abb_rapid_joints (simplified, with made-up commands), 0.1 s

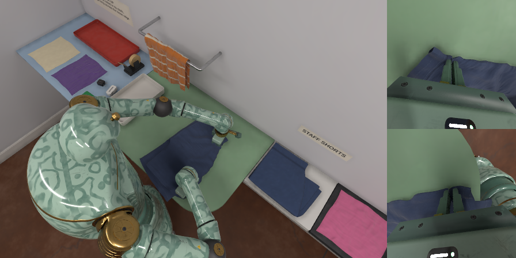R joints 67 35 -92 121 91 -105 6, 335 -109 15, 0 0 -100, -91 -42 0, 9. L joints 77 0 -83 38 100 -94 11, 595 57 16, -1 -1 -100, -83 -56 1, 4. Torso joints 318. Base. Camera 236 -401 1129, 21 46 -86, 91 -42 -1
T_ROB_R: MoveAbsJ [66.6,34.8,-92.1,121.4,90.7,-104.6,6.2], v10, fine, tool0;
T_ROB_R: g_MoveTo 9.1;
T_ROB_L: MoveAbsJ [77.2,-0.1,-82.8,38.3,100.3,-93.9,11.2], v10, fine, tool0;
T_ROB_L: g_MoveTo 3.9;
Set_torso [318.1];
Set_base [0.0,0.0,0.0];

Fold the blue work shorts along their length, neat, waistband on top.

T_ROB_R: MoveAbsJ [66.6,34.8,-92.2,121.3,90.7,-104.5,6.2], v20, fine, tool0;
T_ROB_R: g_MoveTo 4.8;
T_ROB_L: MoveAbsJ [77.2,-0.1,-82.8,38.1,100.2,-93.7,11.0], v20, fine, tool0;
T_ROB_L: g_MoveTo 5.2;
